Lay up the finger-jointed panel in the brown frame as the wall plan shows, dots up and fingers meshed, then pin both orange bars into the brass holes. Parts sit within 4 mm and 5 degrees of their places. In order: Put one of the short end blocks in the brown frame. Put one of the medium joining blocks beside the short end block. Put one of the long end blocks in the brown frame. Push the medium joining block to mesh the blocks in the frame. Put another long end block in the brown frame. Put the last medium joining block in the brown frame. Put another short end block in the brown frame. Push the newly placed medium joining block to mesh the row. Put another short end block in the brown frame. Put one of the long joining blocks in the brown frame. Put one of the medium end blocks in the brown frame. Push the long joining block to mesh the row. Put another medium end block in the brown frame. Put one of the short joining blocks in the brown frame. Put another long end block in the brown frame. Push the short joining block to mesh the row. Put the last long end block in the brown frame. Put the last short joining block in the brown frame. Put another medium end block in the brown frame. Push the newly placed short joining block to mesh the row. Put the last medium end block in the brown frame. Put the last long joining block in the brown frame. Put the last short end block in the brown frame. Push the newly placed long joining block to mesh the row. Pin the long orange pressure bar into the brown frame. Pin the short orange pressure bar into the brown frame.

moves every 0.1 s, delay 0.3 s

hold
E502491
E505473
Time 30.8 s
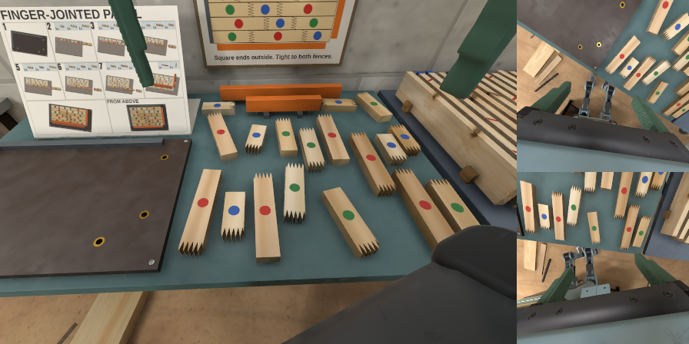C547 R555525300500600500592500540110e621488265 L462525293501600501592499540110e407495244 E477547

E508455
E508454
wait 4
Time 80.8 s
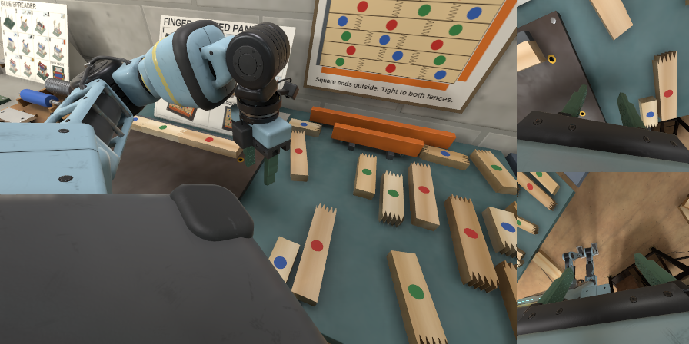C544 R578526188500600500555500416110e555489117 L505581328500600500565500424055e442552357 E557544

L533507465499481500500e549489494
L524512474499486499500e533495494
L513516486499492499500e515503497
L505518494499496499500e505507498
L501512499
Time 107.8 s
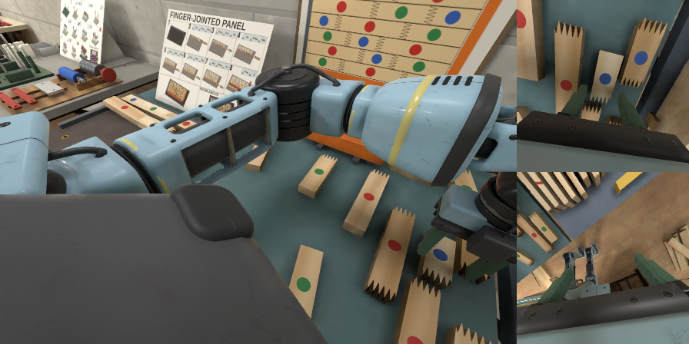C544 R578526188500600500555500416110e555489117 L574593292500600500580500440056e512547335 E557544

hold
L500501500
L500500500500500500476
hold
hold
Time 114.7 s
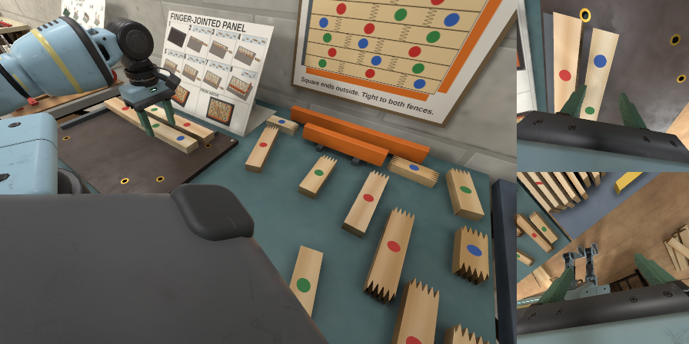C544 R578527188500600500554500416110e555489117 L429587381501600500442500419058e384543320 E557544

L465511505
L479519503
L492520503
L501514506
L506507509
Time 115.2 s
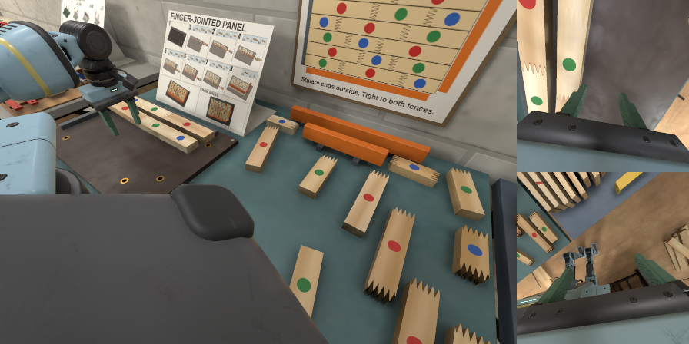C544 R578527188500600500555500416110e555489117 L407592384500600500442500418058e380543314 E557544

L508503511
L508501510
L507500508e505504508
L504500505
hold
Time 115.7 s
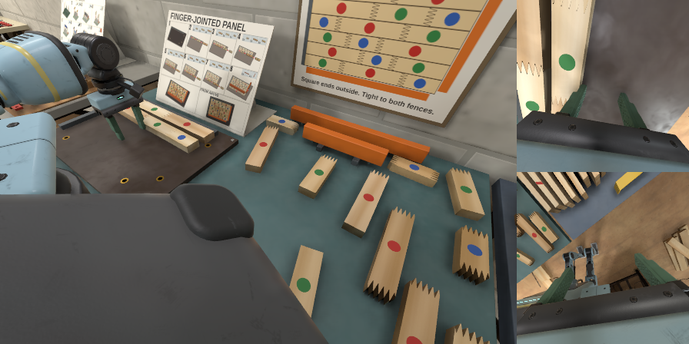C544 R578527188500600500555500416110e555489117 L409596389500600500442500418058e382544318 E557544

hold
hold
L499494498
L498486496
L500472497500499500500
L504463499499496499489
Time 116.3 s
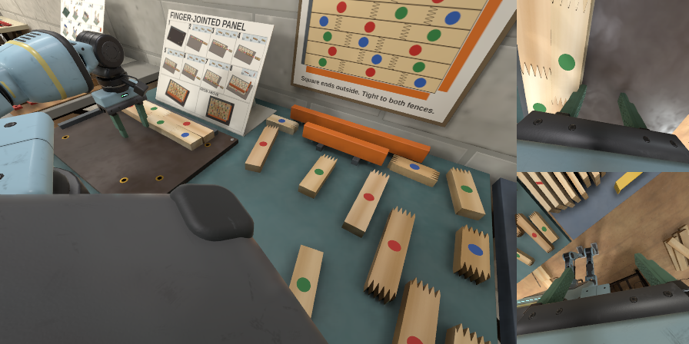C544 R578527188500600500555500416110e555489117 L410596390500600500442500418058e383544319 E557544

L513468501499489499500e506487508
L522480503499482499500e508488511
L528492503499478498500
L530498502499476497500
L531501500500476497500
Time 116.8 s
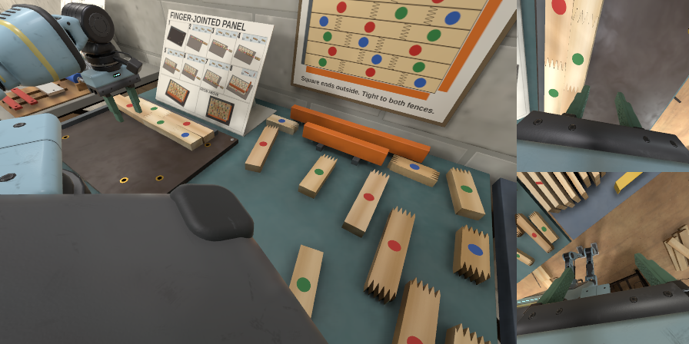C544 R578527188500600500555500416110e555489117 L413581389501600500452500412047e384539321 E557544

L531502499500475497500
L532502497500475497500
L532501495500476497500
L532501493500475497500
L532501491501475497500e503503504
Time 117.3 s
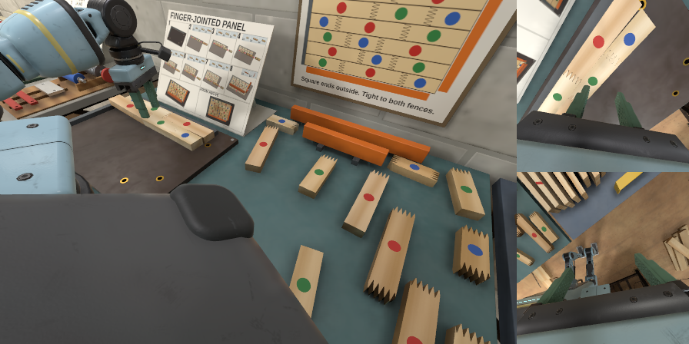C544 R578527188500600500555500416110e555489117 L429580390506600500495500400047e388539326 E557544

L532501489501475497500e503503504
L533501488501475497500e504502505
L533501486501475497500e505501506
L533501486501475497500
L532501485501475497500
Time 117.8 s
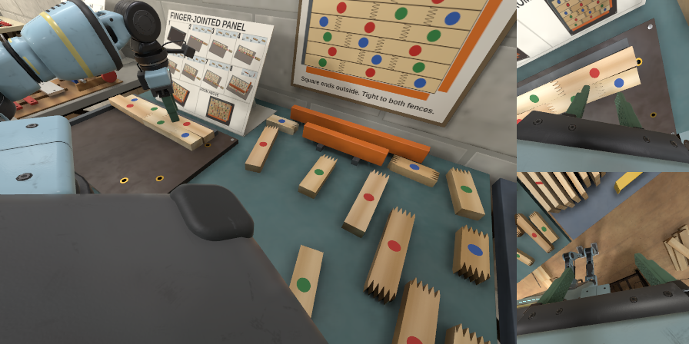C544 R578527188500600500555500416110e555489117 L447581385509599505541500409047e390540329 E557544

L532501485502475498500
L533501486502475498500
L532501487501475498500
L531501489502475498500
L531502492502475498500
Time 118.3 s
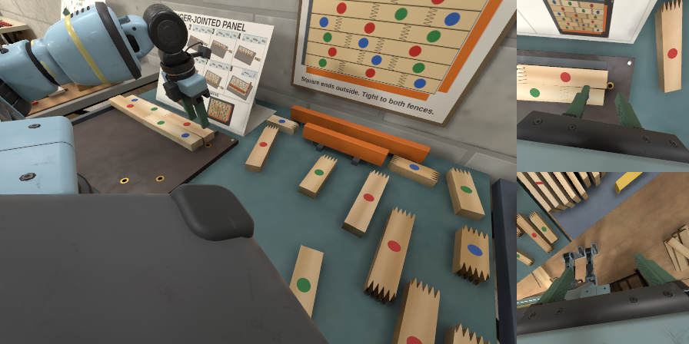C544 R578527188500600500555500416110e555489117 L464581377509599512578501437047e395540334 E557544

L530502495502476498500
L530501499502475499500
L529501503502475500500
L528502507502475500500
L526502512503475500500
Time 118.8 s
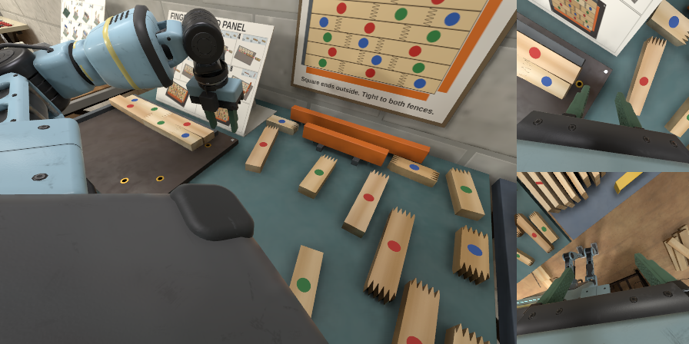C544 R578527188500600500555500416110e555489117 L481582373504598519598500479047e408543345 E557544

L526501516503475500500
L525501520503476500500e536505514
L525502524503476501500e538502512
L524501529503475501500
L523502532502475501500
